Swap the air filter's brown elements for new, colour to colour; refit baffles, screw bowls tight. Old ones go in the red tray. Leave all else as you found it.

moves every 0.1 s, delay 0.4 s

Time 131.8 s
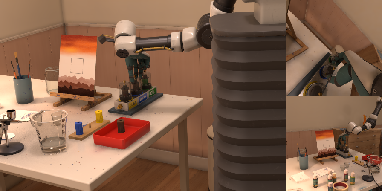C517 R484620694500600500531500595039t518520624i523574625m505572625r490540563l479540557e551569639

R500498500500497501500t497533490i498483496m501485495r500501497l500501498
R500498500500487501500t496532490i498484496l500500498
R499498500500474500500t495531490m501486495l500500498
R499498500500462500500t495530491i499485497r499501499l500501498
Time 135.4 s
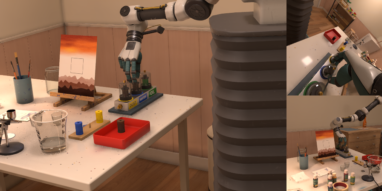C517 R484620694500600500465500406045t515517624i525577625m507577625r490543556l478542551e547549669

R500498498500541501500r500500503l500500503
R500498498500539501500l501500502
R500498498500538501500t500501500i499500500r500500502
R499498498500538501500r500500502l500500501
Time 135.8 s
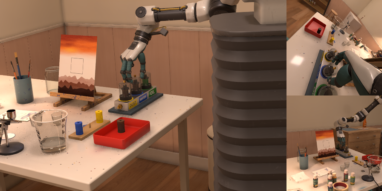C517 R484620695501600500421501438050t515514624i525579625m507579625r490541558l478540553e568553674

R499499498500539500500l500500502
R499499499501540500500r499500502
R500499499501544500500l500500502
R499499499500549500500r500500502
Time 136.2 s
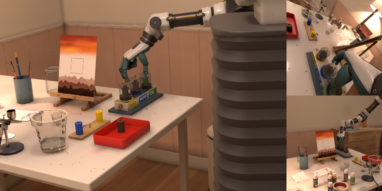C517 R484619694500600500400500492049t515514624i524579625m507579625r491541561l479540556e582556671

R499500499500553499500l500500501
R499499499501555499500
R500499499501556499500r500499501
R500499499500556499500l501499501
